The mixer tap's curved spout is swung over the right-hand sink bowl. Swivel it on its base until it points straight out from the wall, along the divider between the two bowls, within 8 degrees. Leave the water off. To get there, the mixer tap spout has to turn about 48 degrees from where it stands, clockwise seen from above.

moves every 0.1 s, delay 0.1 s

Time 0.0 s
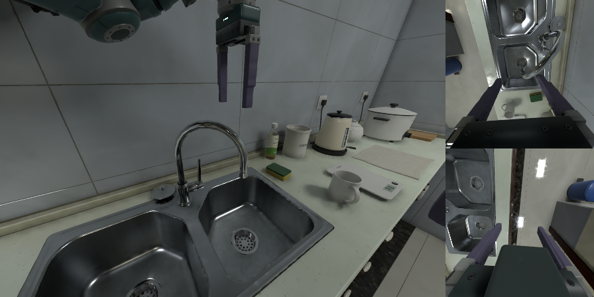C525 R539520257500600500549500413080e558470205 L506512332500600500450500587080e456475321

hold
L500503502499503500500
L501508504498508501500e500499501
L502515507497513502500e503501500
L503520510496517502500e506503500
L502524512496520502500
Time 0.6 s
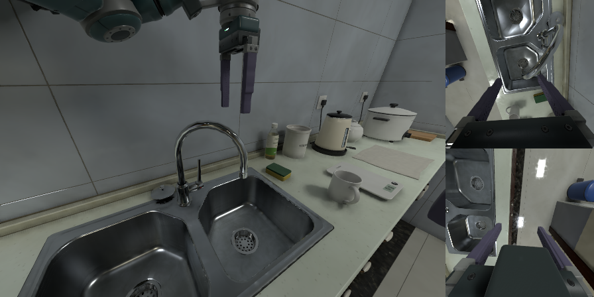C525 R539520257500600500549500413080e558470205 L506517334498600497461502592080e457475321

L502525513496521502480
L502527512496521502500
L502529511496520502500
L501530510496519502500
L500530507497517502500
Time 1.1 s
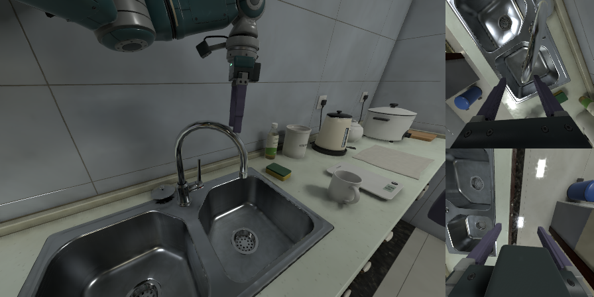C525 R539520257500600500549500413080e558470205 L507530340492599490495509599060e462479321

L499527504498512501500
L499524501499507500500
L499517500
L500509499500501500500
hold
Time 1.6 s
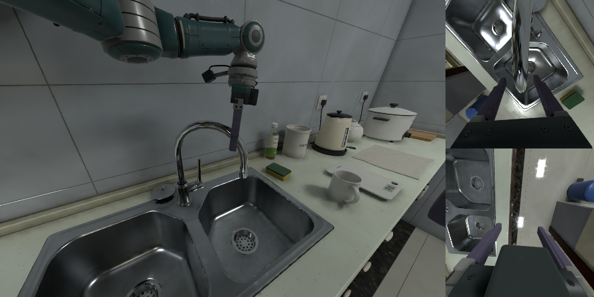C525 R539520257500600500549500413080e558470205 L507541341490599489510512599060e465483320

hold
L500499500500500500460
L500499500500500500460
L500500500500500500460
L500500500
hold
L500500500500500500460
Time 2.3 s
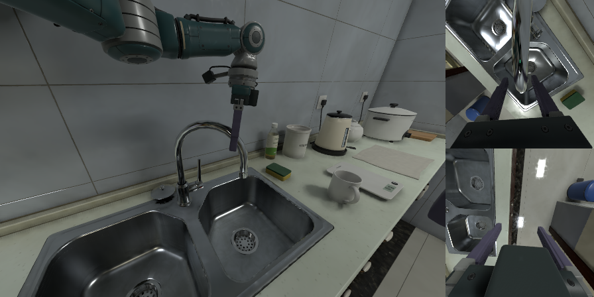C525 R539520257500600500549500413080e558470205 L507541341489599489510512599046e465484320

L500500500500500500460
L500500500500500500467
hold
hold
hold
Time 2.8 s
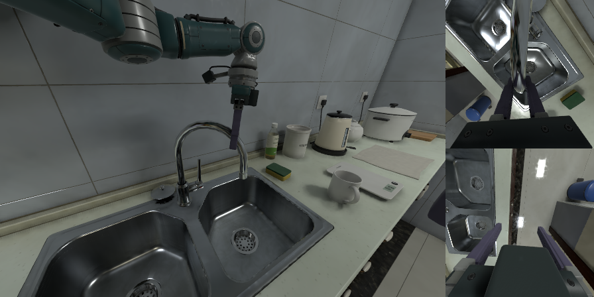C525 R539520257500600500549500413080e558470205 L507541341489599489510512599023e465484320

L499500497500502500500
L497500491500506500500
L494500483500512500500
L491500477500517500500
L489500475500519500500
L487500474500519500500
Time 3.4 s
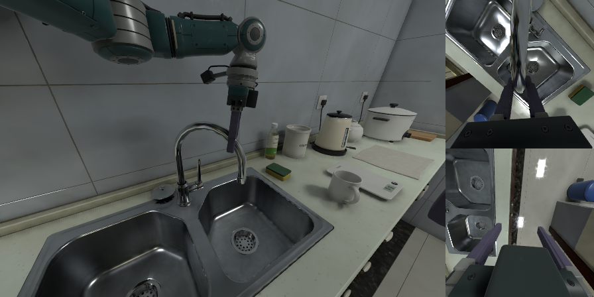C525 R539520257500600500549500413080e558470205 L505541335488599491524512596023e461484321

L484500474499519500500
L483500475499519501500
L481500477499519501500
L480500478499519501500
L478500479499519500500
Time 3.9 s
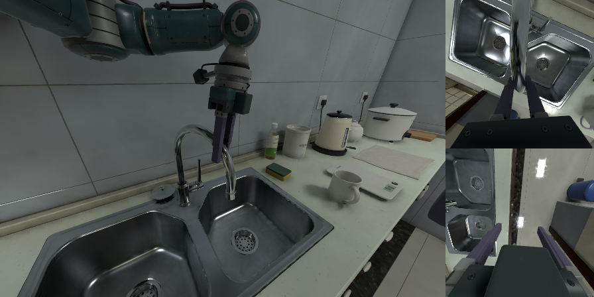C525 R539520257500600500549500413080e558470205 L498541323485599496555512583023e451483321

L477500481499519500500
L479500484500517500500
L483500488500514501500
L489500492500509501500
L495500496
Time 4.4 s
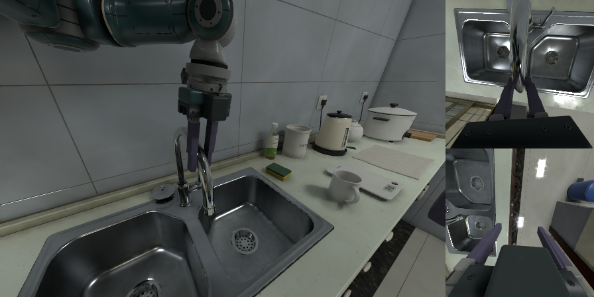C525 R539520257500600500549500413080e558470205 L487541315485599501578512562023e441479319

hold
L500500499499499500500
hold
hold
L501500499500499500517
hold
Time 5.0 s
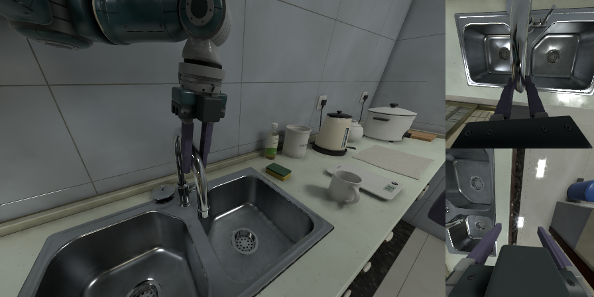C525 R539520257500600500549500413080e558470205 L486541314485599501580512559023e440479319

hold
hold
hold
hold
L502498499500500500540
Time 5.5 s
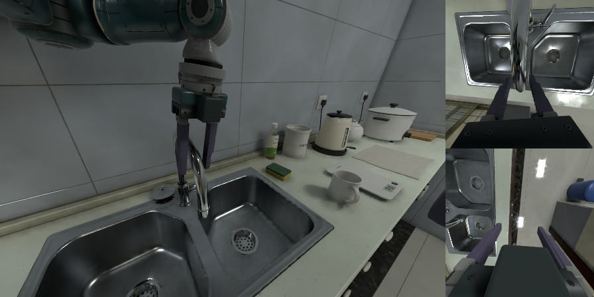C525 R539520257500600500549500413080e558470205 L486541314485599501580512559040e440479319

L508493491
L516487482
L523481474e530505506
L525479471e535503506
L523480473
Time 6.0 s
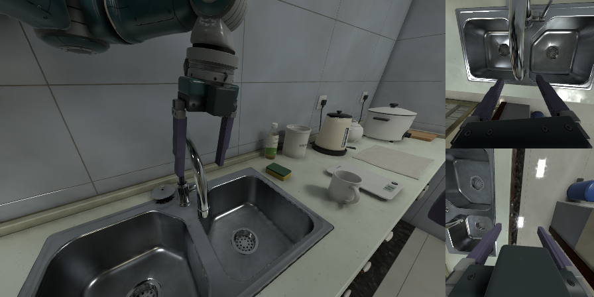C525 R539520257500600500549500413080e558470205 L491537308485599501580512559076e447481320

L517485478
L510491488
hold
hold
hold
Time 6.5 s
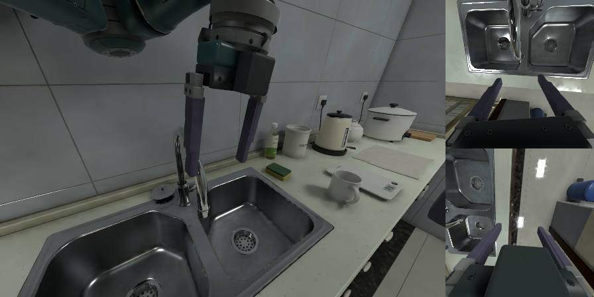C525 R539520257500600500549500413080e558470206 L499530299485599501580512559080e458481321

hold
L500500499
hold
hold
hold
hold
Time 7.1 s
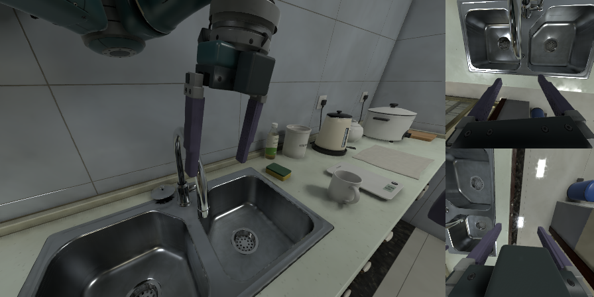C525 R539520257500600500549500413080e558470205 L499530299485599501580512559080e458481321

hold
hold
hold
hold
hold
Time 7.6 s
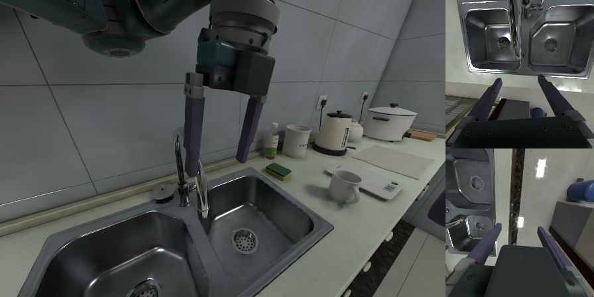C525 R539520257500600500549500413080e558470205 L499530299485599501580512559080e458481321

done
